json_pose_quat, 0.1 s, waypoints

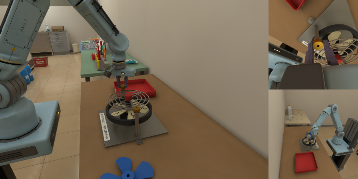R 500 59 140, 0 0 -100, 84 -54 0, 25. Base. Camera 356 -621 429, 28 87 -41, 95 -31 -2
{"arm": {"position": [0.500, 0.059, 0.140], "rotation": [0.001, -0.879, -0.478, 0.000], "gripper": 0.025}, "base": [0.000, 0.000, 0.000]}

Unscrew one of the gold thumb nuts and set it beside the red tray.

{"arm": {"position": [0.499, 0.051, 0.140], "rotation": [0.001, -0.659, -0.752, -0.004], "gripper": 0.016}, "base": [0.000, 0.001, -0.001]}
